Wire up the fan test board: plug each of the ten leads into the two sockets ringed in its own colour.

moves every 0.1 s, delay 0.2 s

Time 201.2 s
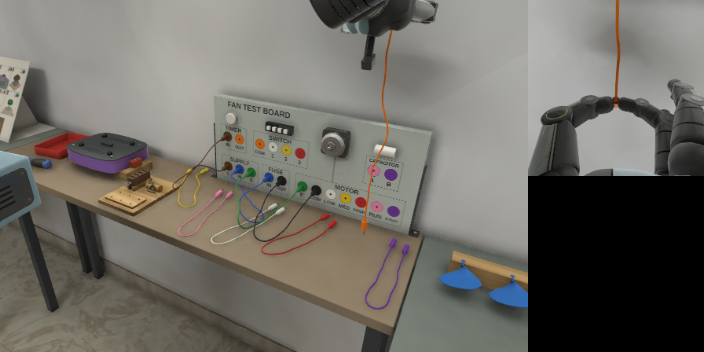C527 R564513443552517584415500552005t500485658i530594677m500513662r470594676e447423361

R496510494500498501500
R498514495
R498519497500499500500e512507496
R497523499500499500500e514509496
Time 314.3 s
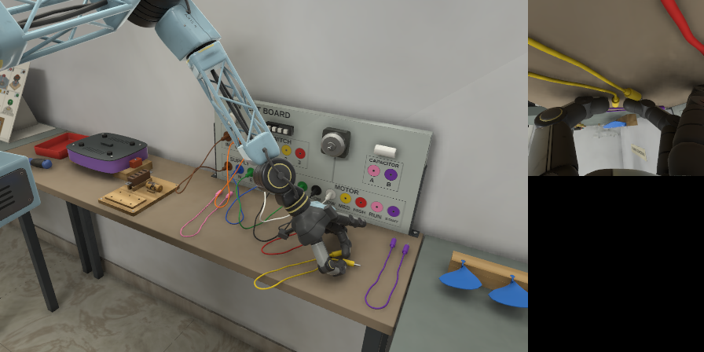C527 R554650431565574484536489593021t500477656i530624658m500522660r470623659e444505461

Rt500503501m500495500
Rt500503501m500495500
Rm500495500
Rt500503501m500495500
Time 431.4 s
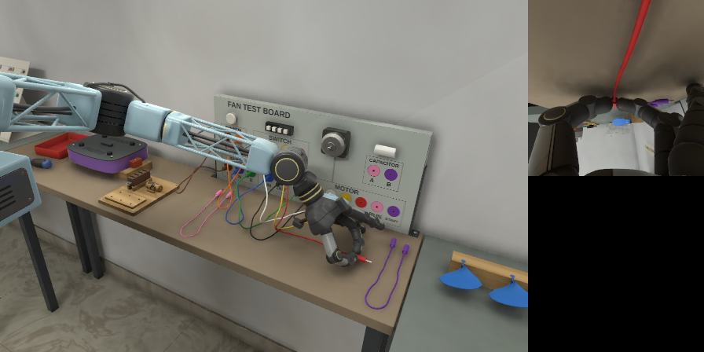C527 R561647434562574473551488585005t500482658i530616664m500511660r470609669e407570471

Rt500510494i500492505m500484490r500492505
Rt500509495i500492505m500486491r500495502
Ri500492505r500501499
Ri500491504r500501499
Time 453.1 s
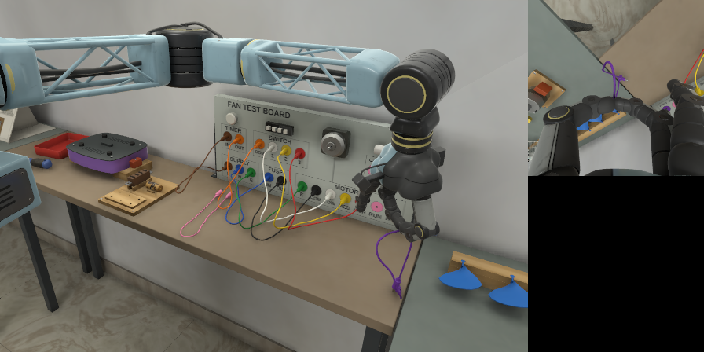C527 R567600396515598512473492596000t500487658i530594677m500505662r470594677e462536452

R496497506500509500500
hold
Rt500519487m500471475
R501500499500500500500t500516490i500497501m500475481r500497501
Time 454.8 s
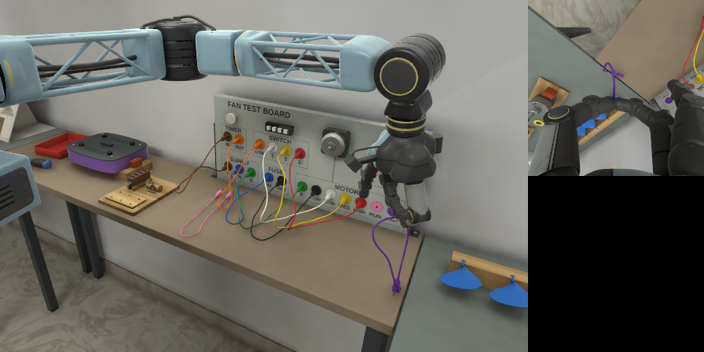C527 R567595399516598511480492598000t500487659i530594676m500505662r470594677e459532454

R509481504500486500500t500518488m500472477e511492493
R508482505500486500500t500519486m500470474e509491492
R508483505500486500500t500520486m500469473e509492492
R508484505501486500500e510491491
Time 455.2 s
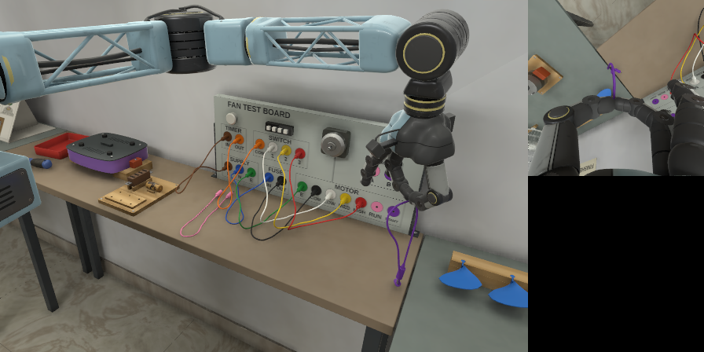C527 R571587401512598514460492591000t500487658i530594676m500505662r470594676e463528451

R507485506501486500500
R507485506500487500500
R507485505500487500500
R506487505500488500500
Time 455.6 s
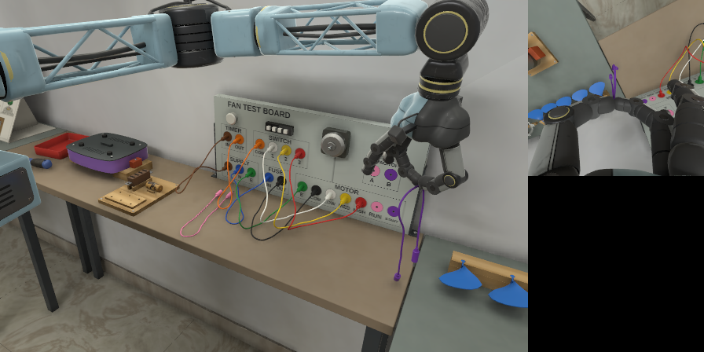C527 R574580403509598516442492581000t500487658i530594676m500505662r470594676e467524448

R504492502500492500500
R501496501t500519486m500470474
Rt500517488i500499500m500472477r500499500
Rt500514490i500496502m500477482r500496502
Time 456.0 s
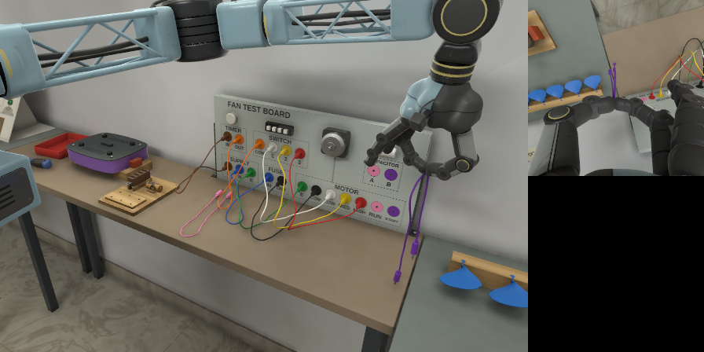C527 R577575405506598517430492571000t500487658i530594676m500505662r470594676e470521445

Rt500511493i500495502m500481487r500495502
Rt500510494i500498501m500483488r500498501
Ri500501499r500501499
Ri500503499r500503499
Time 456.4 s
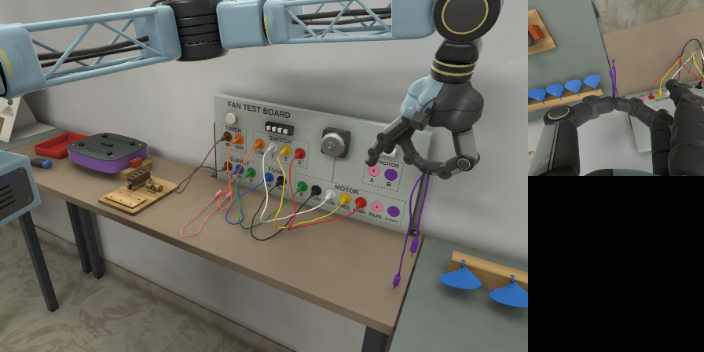C527 R577575405506598517430492571000t500487658i530591678m500505662r470591678e470521445

Ri500503499r500503499
hold
Rr500501499
Ri500501500
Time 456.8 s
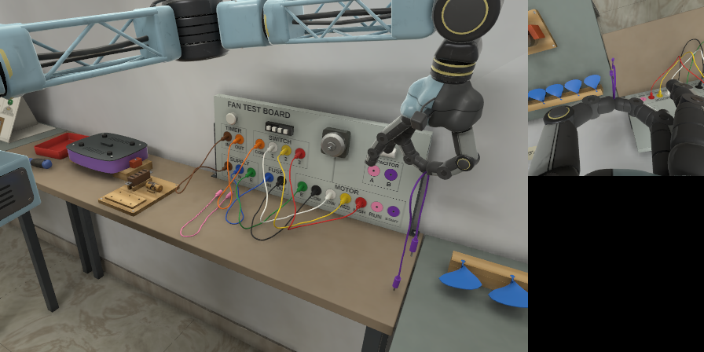C527 R577575405506598517430492571000t500487659i530593677m500505662r470593677e470521445

hold
hold
hold
hold
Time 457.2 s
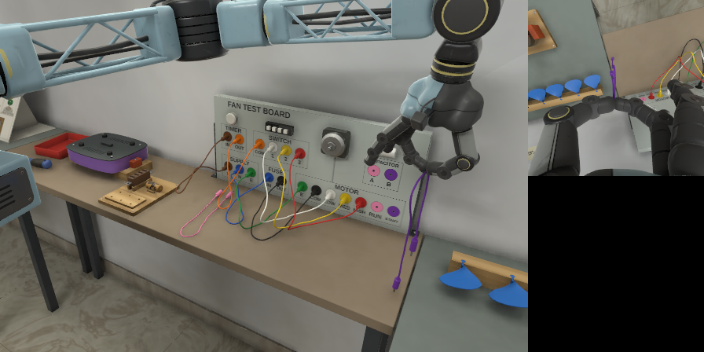C527 R576575405506598517430492571000t500487659i530595677m500505662r470594676e470521445

hold
hold
R498497495500501500500
R497494490501503500500
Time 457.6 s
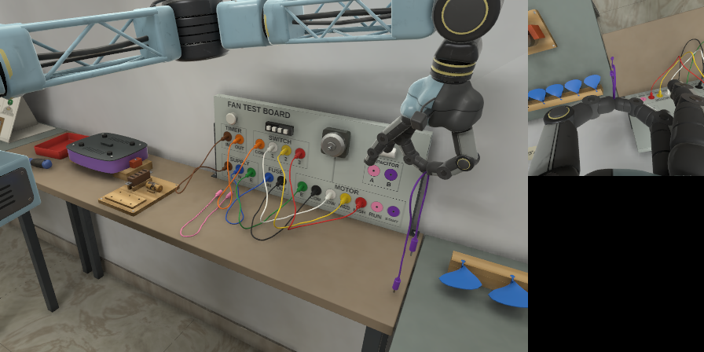C527 R576575405506598517430492571000t500487659i530595677m500505662r470594676e470521445

R496492486501505500500
R495494486500505500500e498489500
R495497488500505500500e498487500
R495499490500505500500t500511493m500482487e498487500
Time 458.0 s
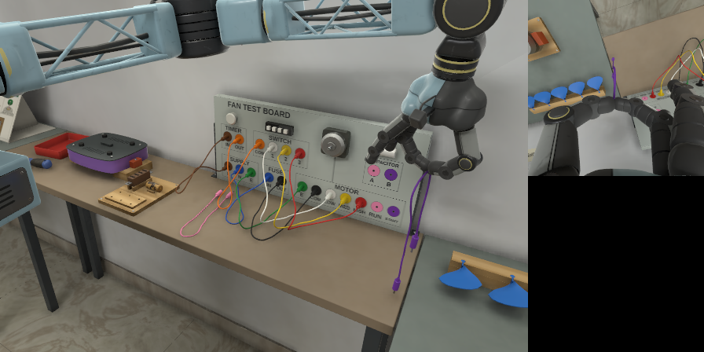C527 R575573401507598518433491574000t500487659i530595677m500505662r470594676e470519444

R496501489500505500500e500493499
R496504491499506500500t500510494m500483488
R495506494499506500500
R494507498500507500500
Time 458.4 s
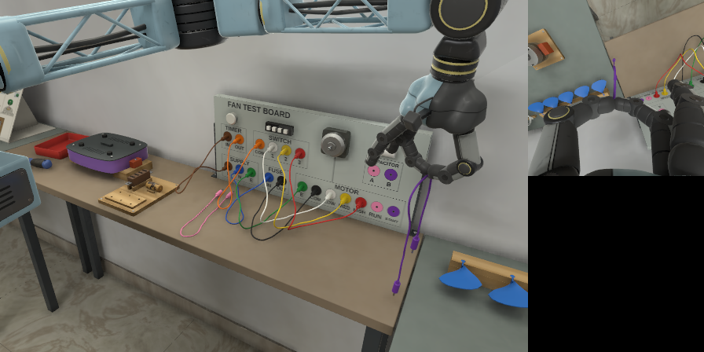C527 R574573396508598517439491578000t500487659i530595677m500505662r470594676e469515444

R493509500500506500500
R493510502499506500500
R491512506499507500500
R488514507500509500500
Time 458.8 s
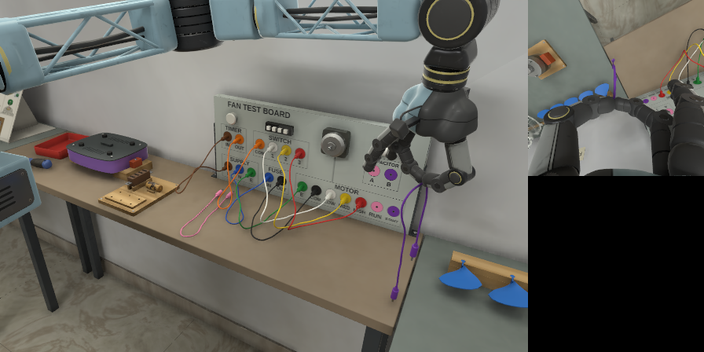C527 R571577396510598516447492584000t500487659i530595677m500505662r470594676e467517447

R486515508500509500500t500511493m500482487
R486515509500509500500t500513491m500479484r500501500
R485516511500510500500t500515490m500476481e484511514
R485516511500510500500t500517488m500473478e482513515
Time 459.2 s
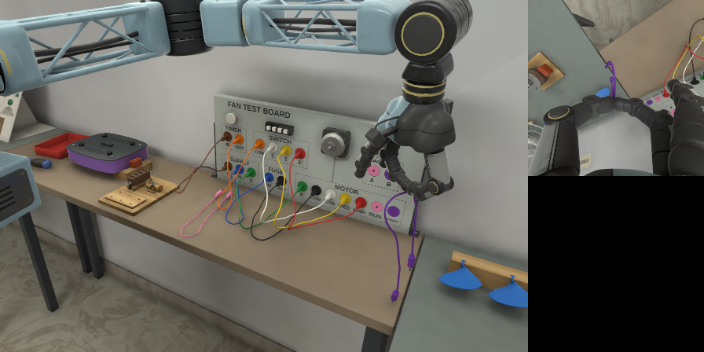C527 R567582398512598515456492590000t500487659i530595677m500505662r470594676e462519451

R486516513500510501500t500519487m500471476
R490515514500510500500t500520486m500469473
R497515515500510500500
R503513515500509500500
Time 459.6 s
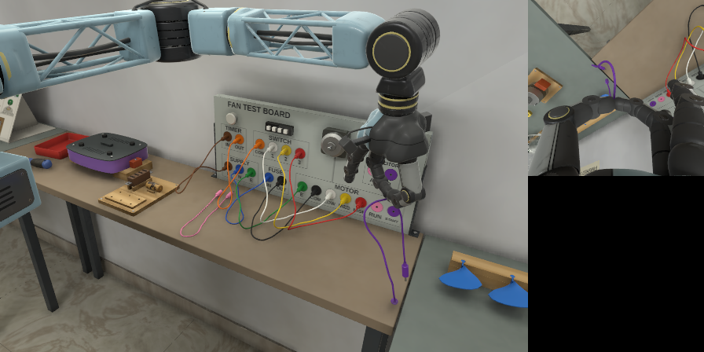C527 R561588403514598513470492595000t500487659i530595677m500505662r470595676e455524457

R510510514500507500500
R513508511500506500500
R514506507500506500500
R513504505500505500500
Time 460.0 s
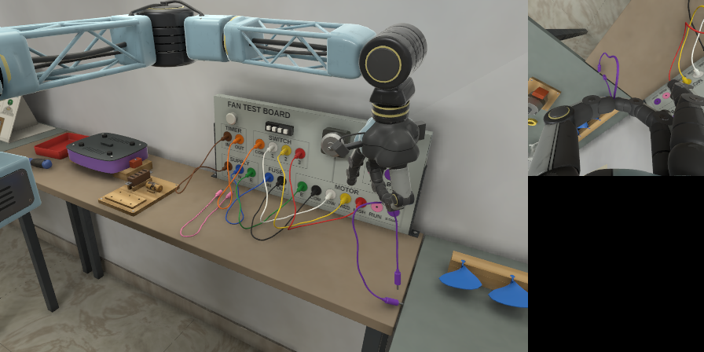C527 R563594409515598511482492598000t500487659i530595677m500505662r470595676e452526459

R513503503500504500500e508507496
R513503502500503499500t500519487i500499500m500470475r500499501e508506496
R513504500500503499500t500516489i500497501m500474480r500496502e507505495
R512503501501503500500t500513492i500495502m500479485r500493503
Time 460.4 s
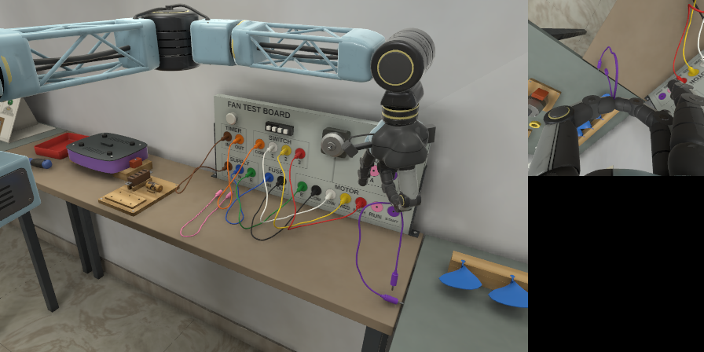C527 R568595411515598509489492599000t500487659i530594677m500505662r470595676e454528458

R507501500t500510494m500483488r500496501
R503499500i500499500r500500499
R500500500500500499500i500502499r500503499
Ri500504498r500504499
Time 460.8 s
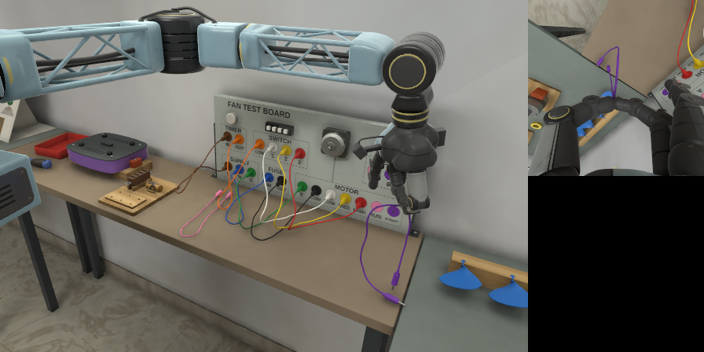C527 R572597411516598509492492599000t500487659i530590678m500505662r470589678e458529456

hold
hold
hold
hold
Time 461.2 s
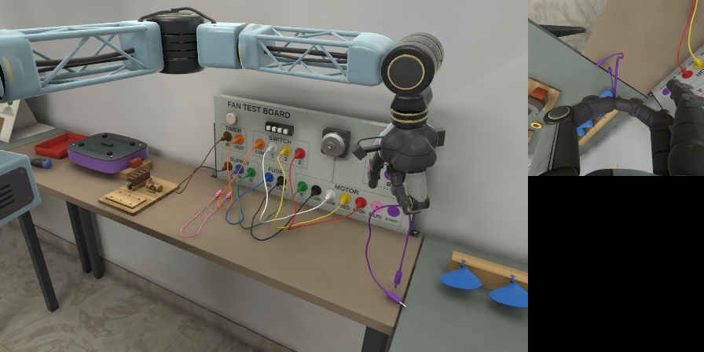C527 R573597411516598509492492599000t500487659i530593677m500505662r470594677e457529456

Ri500501500r500501499
hold
hold
hold
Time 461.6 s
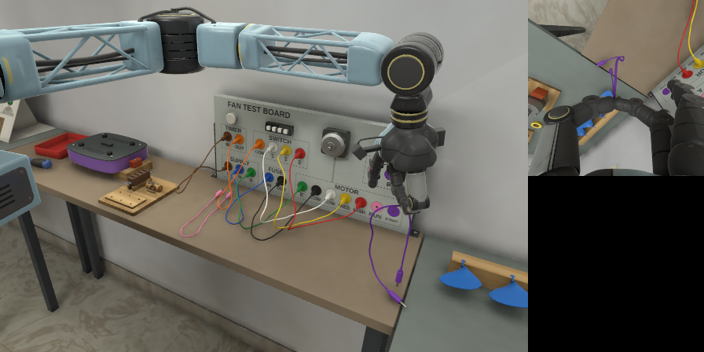C527 R573597411516598509492492599000t500487659i530594676m500505662r470594677e457529456

hold
hold
hold
hold
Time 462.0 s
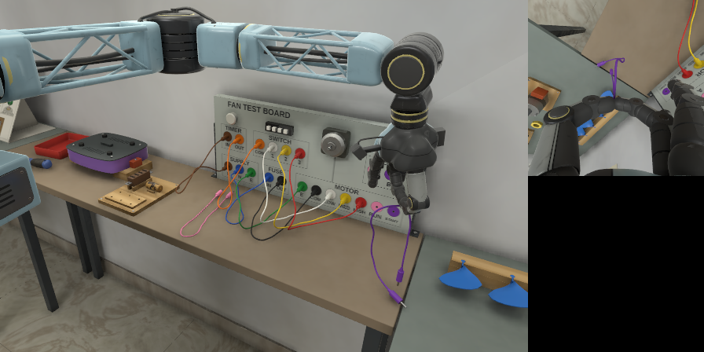C527 R573597411516598509492492599000t500487659i530595676m500505662r470595676e457529456

hold
hold
hold
R498494495500506500500
